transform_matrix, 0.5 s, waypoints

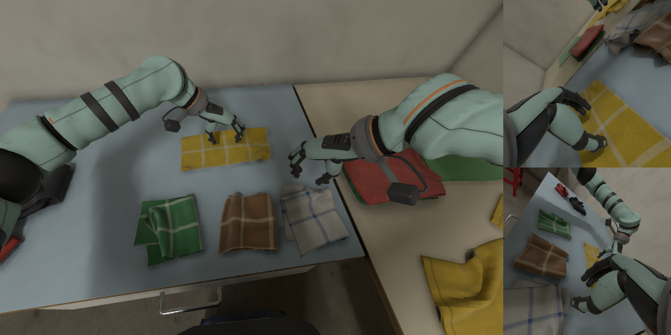R 426 -141 244, 1 2 -100, 53 85 2, 29, tips 12 19 104, 18 61 105, 3 60 106. L 605 19 161, 0 -3 -100, -9 100 -3, 49, tips 13 -8 104, 18 -70 105, 3 -70 105. Base. Head -5 38. Camera 228 -8 566, 57 -7 -82, -8 -100 2
right matrix: -0.849 0.529 0.010 0.426 0.529 0.848 0.018 -0.141 0.001 0.021 -1.000 0.244; gripper: 0.029; thumb: 0.012 0.019 0.104; index: 0.018 0.061 0.105; middle: 0.003 0.060 0.106
left matrix: -0.996 -0.085 0.001 0.605 -0.085 0.996 -0.028 0.019 0.002 -0.028 -1.000 0.161; gripper: 0.049; thumb: 0.013 -0.008 0.104; index: 0.018 -0.070 0.105; middle: 0.003 -0.070 0.105
base: 0.000 0.000 0.000
head: -0.087 0.664

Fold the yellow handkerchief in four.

right matrix: -0.878 0.479 0.010 0.416 0.479 0.878 0.014 -0.141 -0.003 0.017 -1.000 0.244; thumb: 0.012 0.019 0.105; index: 0.018 0.060 0.105; middle: 0.004 0.060 0.106
left matrix: -0.996 -0.088 0.003 0.606 -0.088 0.996 -0.027 0.019 -0.001 -0.028 -1.000 0.139; gripper: 0.050; thumb: 0.013 -0.009 0.104
